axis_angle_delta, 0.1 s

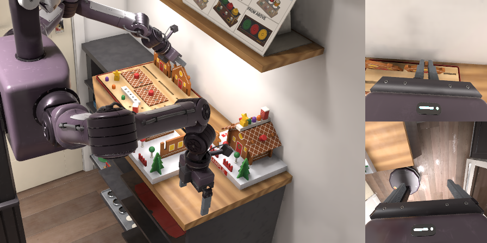R 363 -400 192, 0 0 -100, 0 -100 0, 110. L 734 345 143, 71 3 -71, 5 -100 1, 9. Base. Camera -181 -1216 1169, 42 69 -59, 88 -48 6

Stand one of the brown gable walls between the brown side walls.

right position: 0.0 0.0 0.0
left position: 0.0 0.0 0.5; gripper: 0.0
base: 0.0 0.0 0.0
